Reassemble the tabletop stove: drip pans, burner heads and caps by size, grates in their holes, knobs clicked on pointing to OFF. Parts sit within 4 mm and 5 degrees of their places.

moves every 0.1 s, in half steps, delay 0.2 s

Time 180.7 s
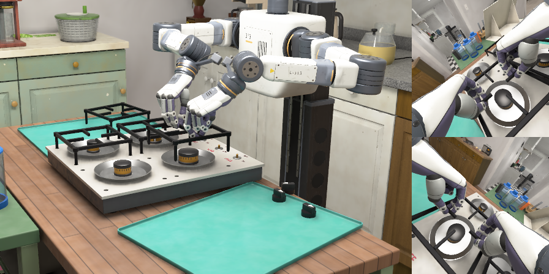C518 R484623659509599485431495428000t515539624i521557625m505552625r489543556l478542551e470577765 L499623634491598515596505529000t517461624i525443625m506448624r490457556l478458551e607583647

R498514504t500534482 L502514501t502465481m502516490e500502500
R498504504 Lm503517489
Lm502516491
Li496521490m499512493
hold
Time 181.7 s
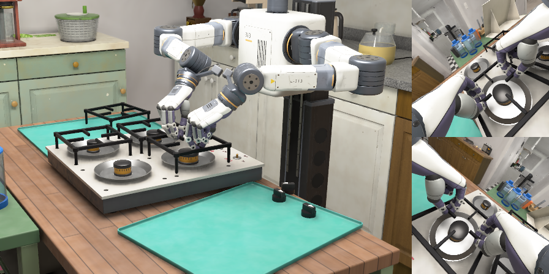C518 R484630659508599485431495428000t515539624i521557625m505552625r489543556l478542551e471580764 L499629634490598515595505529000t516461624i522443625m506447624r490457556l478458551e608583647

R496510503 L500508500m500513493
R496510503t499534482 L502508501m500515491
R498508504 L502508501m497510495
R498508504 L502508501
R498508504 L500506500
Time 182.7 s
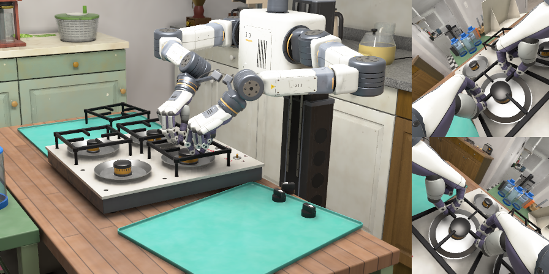C518 R484633659508598485432495427000t515539624i521557625m505552625r489543556l478542551e471582764 L499633634490598515595505530000t516461624i522443625m509447625r490457556l478458551e608584647

R497494501t500499500i499501500m499501500 L501492498500500500500t500501500i500499500m500499500
R499484502t499497500i498503500m498503500 L500484500t500503500i499497500m501497500
R496466507t499496500i499505500m499505500 L496466507t499505500i499496500m501495500
R492452516t499487500i501514500m500515500r500500503l500499504 L493450519t499513500i500486500m501485500r500500503l501502502
R480454539t500489500i502509500m501513500r500499504l500499503 L481454542500498500500t499512500i501491500m500487500r500501503l501503504
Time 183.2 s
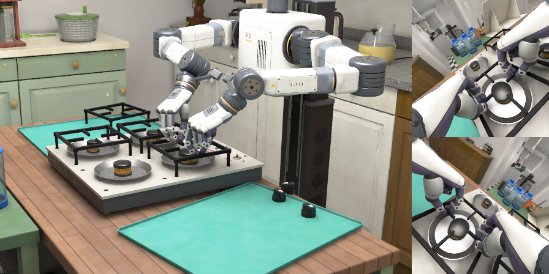C518 R484631659509599485432495427006t515536624i521559625m505555625r489543556l478542551e471582764 L499631634490598515595505530006t517464624i522441625m508444625r490457556l478458551e609584648

R467466564500498500500i502504500r501498507l501498506 L467468564t499508500i501495500m499492500r500502507l500501504
R457480581500496500500i502499500l500500503 L458480584501498498500t499502500m499498500r500501503l500501503
R449490591501496498500r500501503l500501503e438494587 L454488595500496500500m498500500r500500502e455492491
R450496594501496498500i501500500r500500502l500500502e443492595 L453494597500496500500r500500502l500500502
R451498596500496500500r500500502 L455498598500496500500l500500502
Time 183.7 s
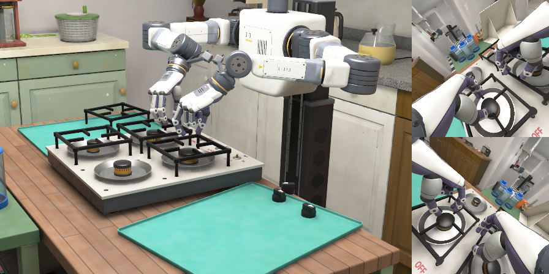C518 R476622674508598485433494426028t515525624i523568625m506569625r490541563l478540556e460577776 L492622649490598515595505532029t515475624i523431625m508431625r490459561l478460555e604583646

R449500595500496500500 L455502598
R449502593501496498500r500499501l501500501 L453502597500498500500r500500502l500500502
R450502594503496499500l501500501e472502600 L453500597500496500500
R452500595503496499500e479496604 L453498597500496500500r500500502
R451500596500496500500l500499501e486496607 L453500597500496500500l501500501
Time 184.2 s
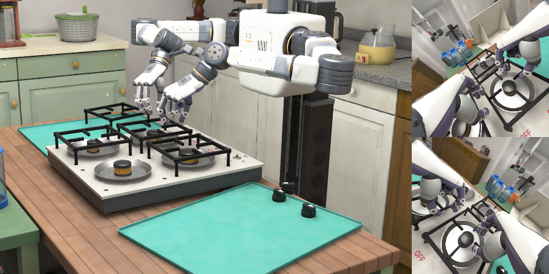C518 R462622700509598485435494424029t515524624i524568625m506569625r490540566l479540559e448578803 L479622676489598514594505535029t515475624i523431625m506431625r490459564l478461558e587583645

R450502594500496500500 L454502595500496500500r500501501
R448498595501496498500 L453498597500496500500
R449500595501496498500 L455500598e403496532
R450500594500496500500 L455500598500496500500e401492542
R450500594500496500500 L453500597500496500500
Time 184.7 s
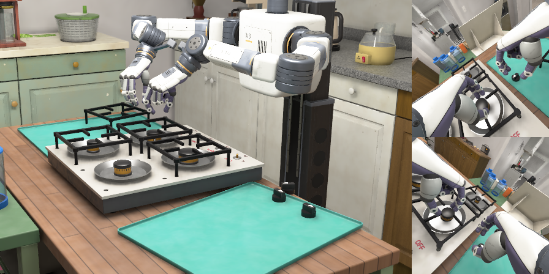C518 R449622726510598486438495422029t515524624i524568625m506569625r490540566l479539560e445578832 L467622702489598514592505538029t515475624i523431625m506431625r490460566l479461559e562583649

R450500594500496500500 L453500597500496500500
R450502594500496500500 L454502595
R450502594501496498500e534494587 L454502595500496500500e414496568
R450504594503496499500 L454504595e420494574
R450506594 L456506596502496501500e427498577
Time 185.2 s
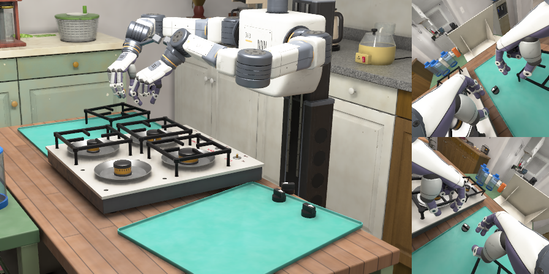C518 R436622751511598486441495419029t515524624i524568625m506569625r490540566l478539560e451580859 L454622728489598513591505541029t515475624i523431625m506431625r490460566l479461559e536583663

R449512595500496500500 L455512598502496501500e430502586
R450516594e543508562 L454518595500496500500
R452524590500496500500 L456522592
R455532585500496500500 L458530588500498500500
R461544577 L463546578500496500500
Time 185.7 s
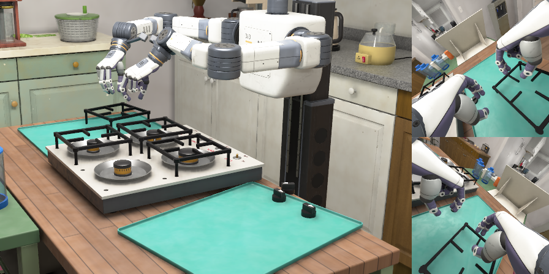C518 R422625777511598486444495418029t515524624i524568625m506569625r490540566l478539560e462580878 L442625754488598513589505544029t515475624i523431625m506431625r490460566l479461559e516582685

R468550558500498500500 L471550557
R479552537 L481552537
R492540516 L492540516
R497526505 L498526504
R500512500 L502512501
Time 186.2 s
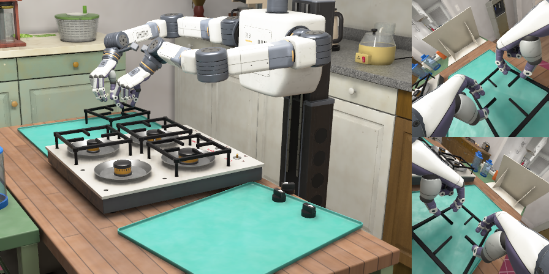C518 R414637793512598486445495416029t515524624i524568625m506569625r490540566l478539560e469582886 L434637771489599513589504546029t515475624i523431625m506431625r490460566l479461559e508589705

hold
hold
R500500500
Rt500504500i500495500m500496500 Lt500495500i501505500m500504500
R502506496 L498506499
R503514495t500504500i500495500m500496500 L496514498502500501500t500495500i500505500m500505500
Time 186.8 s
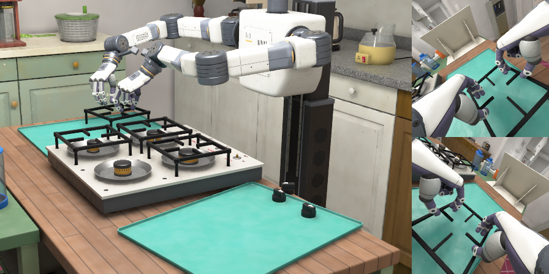C518 R414639793512598486445495416029t515525624i524568625m506569625r490540566l478539560e469583886 L434639771488598513589505546028t515475624i523431625m506431625r490460566l479461559e508591706

R503520495503498499500t500504500i500495500m500496500 L496520498t500496500i500506500m500505500
R501522498i500495500m500496500 L499522497t500496500i500506500m500505500
R500520500500500500500t500503500i500495500m500496500 L500520500t500496500i500506500m500505500
R500514500t500503500i500495500m500496500 L500514500t500496500i500506500m500505500
R500508500t500504500i500499500m500496500 Lt500496500i500506500m500505500
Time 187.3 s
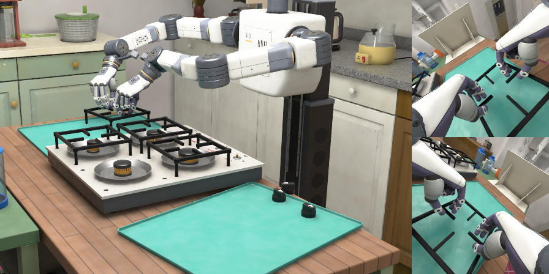C518 R414644792512598488446496416015t515531624i524560626m506562625r490540566l478539560e468584885 L434644770488598514589504546012t515467624i524441626m506439625r490460566l479461559e508593705

Rt500504500m500496500 L500502500t500498500i500501499m500505500
Rt500504500m500496500 L500502500t500501500m500505500
Rt500499500i500501500m500496500 Lt500498499i499502499m500503500
Rm500496500 Lt501484495i498510497m499505497r500500499l500500499
Rm500496500 Lt503471488i496517494m499510493r500500497l500500497
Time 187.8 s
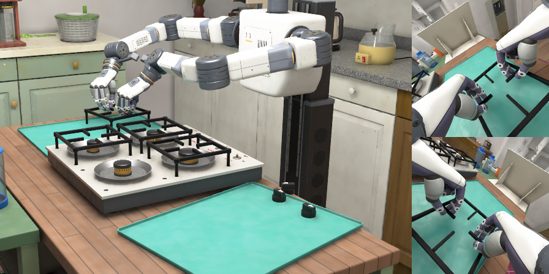C518 R414645792512598487446496416007t515535624i524558626m506556625r490540566l478539560e468584884 L434645771488598514589505546006t515466625i524443625m506447625r490460566l479461559e508594706

Rt501514496i499493498m500495498r500501499l500500499 Lt505462480i495521491m499515490
Rt503529488i497486494m499490493r500500497l501500497 Lr500500497l501500497
Rt505538481i496481492m499485490 Lt504464481i495522490r500500497l501499498
Rt504535481r500500497l501501497 Lr500500497l501499498
Rt504534482i498482492r500500497l501501497 L500500500500500500500t503465481r500500497l500500498
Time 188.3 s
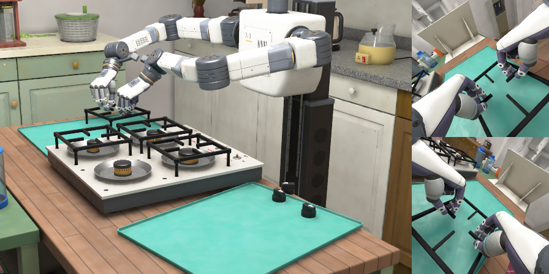C518 R414645792512598487446496416001t516537624i523556625m506551624r490540564l479539558e468584884 L434645770488598514589505546000t517462624i525445626m505449624r490460562l479460556e508594706

Rr500500497
R500496500r500500497l500500498 L502498501r500499497l500500498
R503488499 L500490500
R504474497t500536481i491484492m500489493r500501497l500500498 L500476500
R504450497 L500450500t503464481m500513492r499499499l500499499
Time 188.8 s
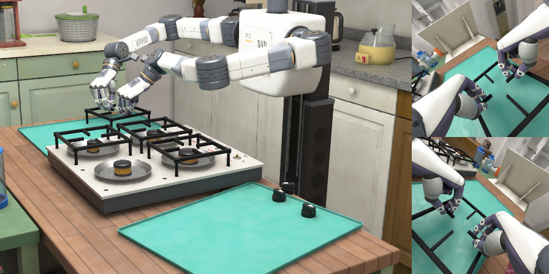C518 R414645792512598487445496416000t519537624i529555625m505549623r490540559l479540554e468584885 L434645770488598514588504547000t516463624i524445626m505449624r491460558l479460553e508594706

R501426498 L499428502
R501402498t502534482i499482492m498486492r499501499l500501499 L501408503
R501392498 L501396503t502464481r500499499l500499499e496434498
R501400498e498480499 L502402501e497420501
R504416497t499535481i494484492m499488492r500501499l500501499e496490496 L502418501e498422504
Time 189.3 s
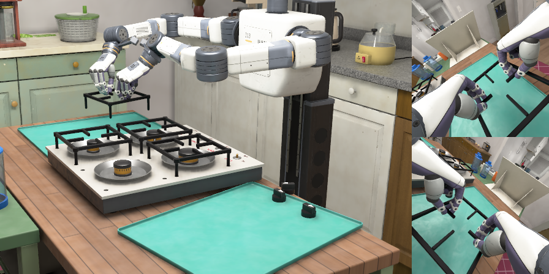C518 R414628792512598487446496416000t518538624i524555625m506551624r490541557l479540552e469582886 L434628770488598514588504547001t516463624i524445626m506449624r490459557l478459552e507588705

R504444497e493494496 L499444502e503440504
R502462496 L497462501e504458502
R502480496 L500482500
L502494501
R501496498
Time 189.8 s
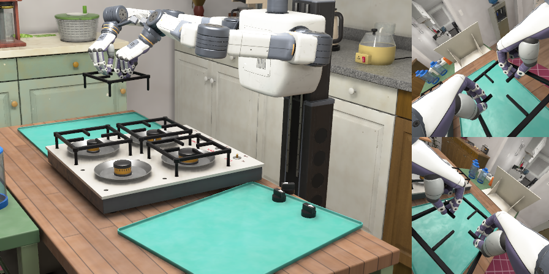C518 R414612792512598487446496416000t517538624i522555625m505551623r490542556l478542551e468578885 L434612770488598514588505547001t516463624i524445626m506449624r490458556l478458551e507571705

hold
Lm499512493r500499499
B500507500
B500519500
Rt499534481i498483492m499488493r500501500 B499533500
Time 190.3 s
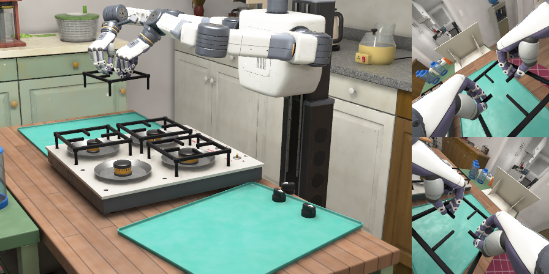C518 R414611792512598487446496416000t517538624i522555625m505551623r490542556l478542551e468578885 L434612770488598514588505547001t516463624i524445626m506449624r490457556l478458551e508570705

B499544500
B500553499
Rt497536480i493486493m497491495 B500559499
B500562499
B500561500
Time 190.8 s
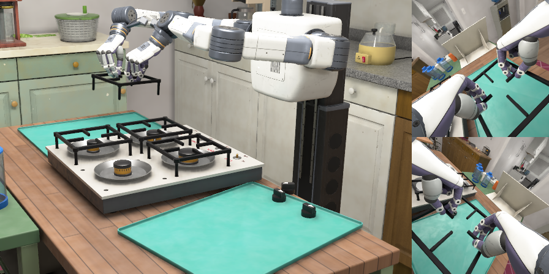C518 R426611774512598487445496417001t518536624i528554624m508549623r490543556l478542551e478578869 L446612752488598514588505547001t516463624i524445626m506449624r490457555l478458551e518570689

Rt498535481i495484493m498489494 B500558500
B500551500
B499542499
B499530499
B501517500
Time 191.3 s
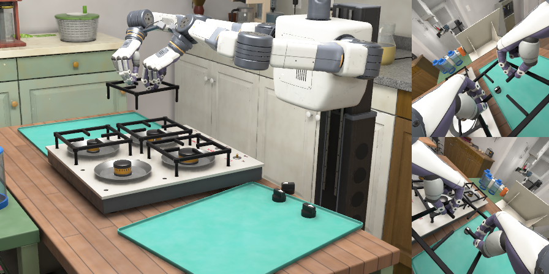C518 R443611746512599488445496416000t517538623i523555625m508551624r490543556l478542551e495578842 L462611725487598514588505547001t516463624i524445626m506449624r490457555l478458551e534570662

hold
hold
hold
Lt501464480i494522489
hold
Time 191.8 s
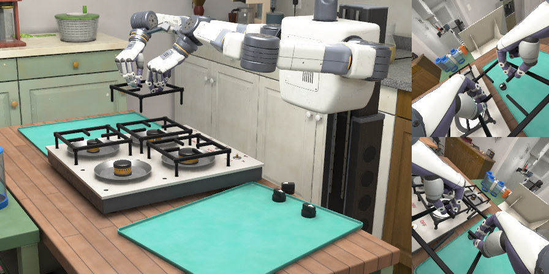C518 R445612742512598487445496416000t517538623i523555625m508551624r490543556l478542551e500578834 L465612720488598514588504547001t516463624i524445626m506449624r490457555l478458551e539570654

hold
hold
hold
hold
hold
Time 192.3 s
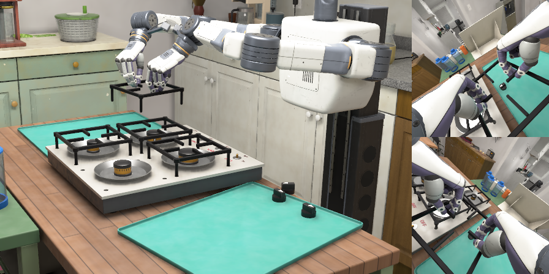C518 R446611742512598487445496416000t517538623i523555625m508551624r490543556l478542551e500578834 L465612720488598514588505547001t516463624i525445626m506449624r490457555l478458551e539570654

R503488495 L501488498i493522489m499511494
R501480489 L499480493
R501478467t497535481 L499478470499504502500
R500484442500502500500 L497482445
R500490417500504500500 L495490417500506500500
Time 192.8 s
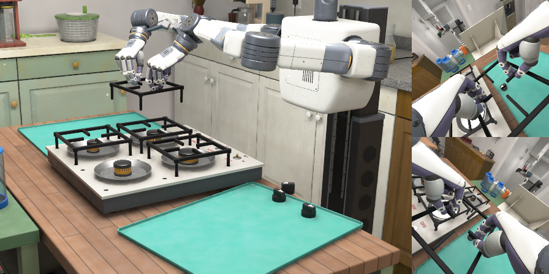C518 R446609740512598487445496416000t517538623i523555625m508551624r490543556l478542551e499578834 L465609718488598514588505547001t516463624i525445626m505449624r490457555l478458551e539570654

R500494399500504500500 L493496398500506500500
R500498390500506500500 L492498388500508500500e540504421
R501498388499506502500e452486417 L492498388500508500500e542506427
R501498388499506502500e457484413 L493498389500508500500e543506432
R501496388e460484406 L493498389
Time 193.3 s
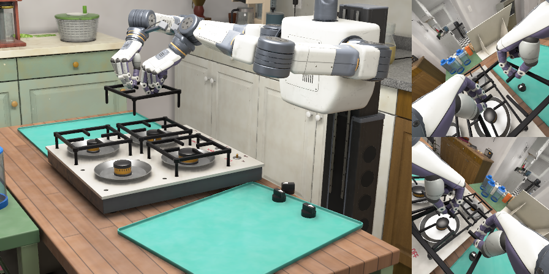C518 R445608717512598487442496419001t517538623i523555625m508551624r490543556l478542551e488576819 L463608694488598514590505543001t515463624i525445626m505449624r490457555l478458551e546570637

R501498388500504500500 L492498388500506500500
R500496386500506500500 L493496386500508500500
R500498386499506502500 L492496388500508500500
R501498388499504502500 L492496388499506502500
R502498389499504502500 L493498391499506502500e538506465
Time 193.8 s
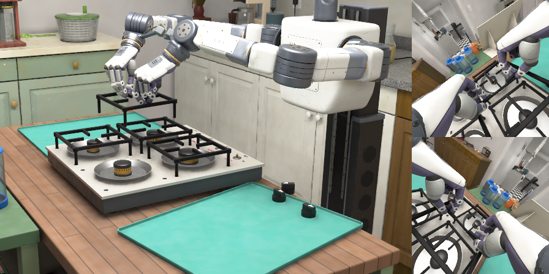C518 R444608688511598487438496422001t517538623i523555625m508551624r490543556l478542551e478573795 L461608664489598514592505538001t515463624i525445626m505449624r490457555l478458551e557573621

R501498388498506499500 L493498391500508500500
R501500388498506499500 L493498391502508501500
R501504388499504502500 L493504391502506501500
R502514389499504502500e523498384 L492514393499506502500
R502526394499504502500 L492526397499506502500
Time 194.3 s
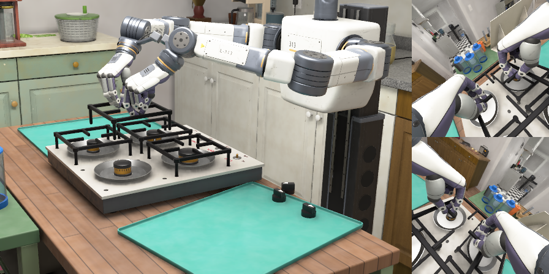C518 R443608659511598486434496425001t517538623i523555625m508551624r490543556l478542551e477572766 L459608634490598515594505533001t515463624i525445626m505449624r490457555l478458551e566576613

R501544409499504502500 L492546413500506500500e503522499
R501562427499504502500t496535481 L494560432500506500500t501464481i494523488
R501568453 L497566458
R502562474 L497564480
R501546489 L498546495499502502500
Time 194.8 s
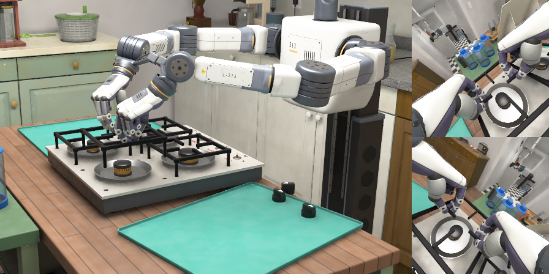C518 R443620635510598486431496428001t517538623i522556625m508551624r490543556l478542551e484575739 L457620610491598516595504530001t514463624i524445626m505449624r490457555l478458551e567582612

R502528496 L499526502
R505512498 L501510503
hold
hold
hold
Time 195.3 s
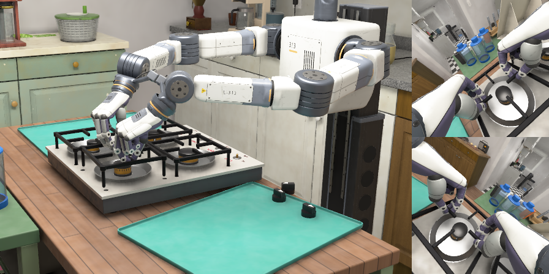C518 R443629633509598485431496428001t517538623i522556625m508551624r490543556l478542551e486582735 L457629608490598515596505529001t514463624i523446626m505449625r490457555l478458551e567588613

R500498500498496499500 L501498507500498500500
R497500501497492501500 L502500510497494501500
R496504503497492501500 L501502512497492501500
R499508502497494501500 L502506510497496501500
R501510498 L501508507
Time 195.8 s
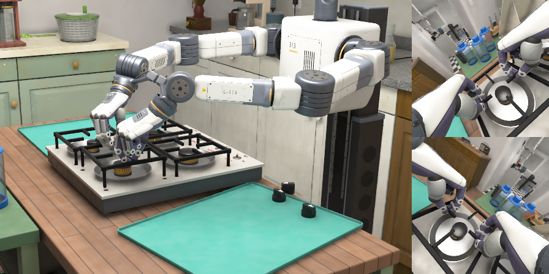C518 R442629633509598484433495426001t516538623i522556625m508551624r490543556l478542551e486582736 L457629609489598514594506532001t514463624i523446626m505449625r490457555l478458551e568588612

R504508497 L501508503
R504508497500498500500 L501508503
R503508499 L500508504
R503510499 L500508504
R503508499t495535481i498484493m497488494 L500506504
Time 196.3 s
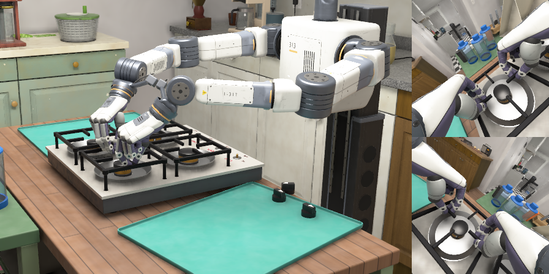C518 R442632634510598484434494425001t516538623i522556625m508551624r490543556l478542551e485584736 L457632609489599513594506534001t514463624i523445626m505449625r490457555l478458551e568589612

L500504504
R503502499
Ri497485493m499490495
L499502502
R503504499t497523490i497490496m501494497 Lt501476489i497516493m500507496
